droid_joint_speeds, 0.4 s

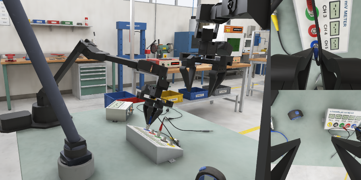R joints 48 5 82 3 95 49, 304 -180 236, -5 1 -100, 0 100 1, 66. L joints 52 41 61 16 91 123, 319 51 63, -35 0 -94, -90 29 34, 9. Camera -213 -540 373, 60 77 -23, 79 -62 1

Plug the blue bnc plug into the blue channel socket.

[0.00, 0.00, 0.00, 0.00, 0.00, 0.00, 0.00, -0.01, 0.11, -0.17, 0.01, 0.14, -1.69, 1.00]
